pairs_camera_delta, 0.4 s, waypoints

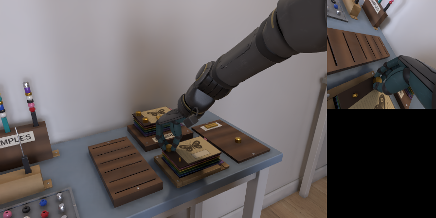R 14 94 634, 2 92 40, -81 -22 55, 9, tips 11 28 104, 21 48 104, 4 51 105. Base. Camera 399, -2 -92 -40

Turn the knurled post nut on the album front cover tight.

rotation rx=+0.3 ry=+6.8 rz=+2.9 grip=-9 thumb thumb_x=+10 thumb_y=+18 thumb_z=-7 index index_x=-3 index_y=-8 index_z=-2 middle middle_x=+0 middle_y=-11 middle_z=-5 | base forward=+0 left=-1 turn_left=+0.0
